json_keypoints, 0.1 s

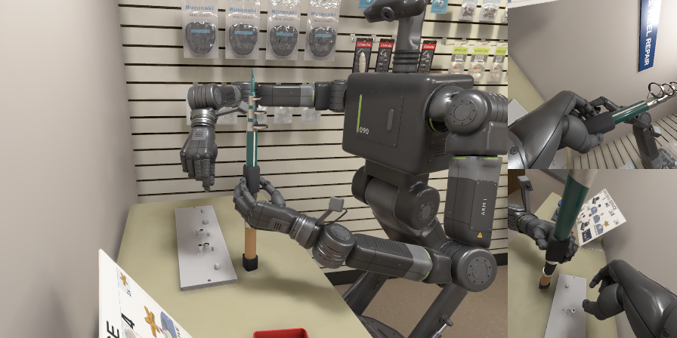R 539 -59 1009, -8 3 -100, 52 85 -1, 13, tips 15 27 125, 15 67 126, 6 43 74, -10 40 66, -21 39 59. L 466 30 1030, 2 -91 40, -100 -3 -1, 28, tips 15 -22 125, 20 -65 126, 5 -66 125, -12 -65 122, -28 -62 109. Base. Camera 750 646 1285, -40 -86 -31, -91 42 2
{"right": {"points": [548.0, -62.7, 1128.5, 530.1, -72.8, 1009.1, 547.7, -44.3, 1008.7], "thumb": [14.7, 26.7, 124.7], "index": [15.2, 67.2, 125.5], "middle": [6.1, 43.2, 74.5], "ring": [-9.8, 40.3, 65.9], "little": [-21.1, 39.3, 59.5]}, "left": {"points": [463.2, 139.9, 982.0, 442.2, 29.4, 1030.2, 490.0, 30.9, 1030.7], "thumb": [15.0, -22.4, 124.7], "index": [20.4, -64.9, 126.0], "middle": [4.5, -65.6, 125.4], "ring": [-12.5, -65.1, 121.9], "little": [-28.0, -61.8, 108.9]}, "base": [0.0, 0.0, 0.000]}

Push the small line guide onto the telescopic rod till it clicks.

{"right": {"points": [557.4, -69.3, 1078.6, 541.4, -81.0, 959.1, 553.8, -50.5, 959.0], "thumb": [14.6, 26.7, 124.7], "index": [15.0, 66.9, 125.5], "middle": [6.0, 43.3, 74.7], "ring": [-9.8, 40.3, 65.5], "little": [-21.7, 39.3, 59.0]}, "left": {"points": [463.6, 140.4, 980.9, 450.3, 30.0, 1029.1, 483.0, 31.1, 1029.4], "thumb": [15.1, -43.9, 119.0], "index": [20.0, -50.1, 121.0], "middle": [4.2, -59.5, 123.6], "ring": [-12.2, -62.9, 121.2], "little": [-28.0, -61.4, 108.8]}}
